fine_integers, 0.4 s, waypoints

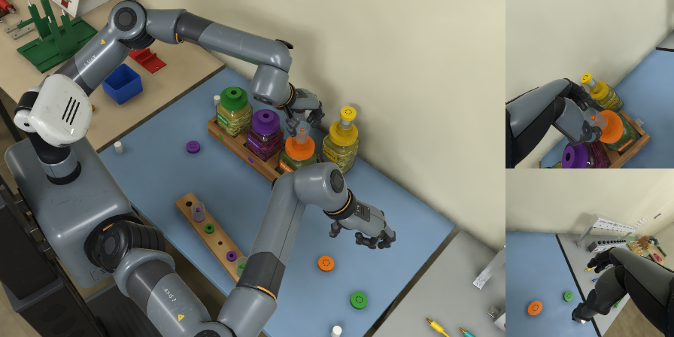R 499 -420 251, -1 0 -100, 71 -70 -1, 85, tips 17 -4 124, 28 97 125, 6 98 124, -13 40 66. L 602 -108 243, 2 2 -100, -100 0 -2, 44, tips 17 -17 123, 26 -78 124, 6 -79 124, -13 -40 64. Base. Camera -1 -706 1207, 35 47 -81, 81 -58 1
49936,-42016,25050,-28942,-12125,218,8527,1681,-422,12361,2820,9742,12520,560,9767,12442,-1311,4019,6641,60221,-10760,24273,-22104,21997,-7,4422,1661,-1737,12304,2634,-7758,12439,560,-7861,12418,-1315,-4000,6362,0,0,0

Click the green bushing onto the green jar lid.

49917,-42016,25057,-28944,-12125,215,8525,1693,-421,12364,2780,9672,12519,560,9785,12442,-1324,3996,6586,57020,-10780,27418,-21051,23004,-26,3772,1716,-2355,12255,2612,-7316,12390,560,-7366,12416,-1325,-4021,6637,-2,0,-5
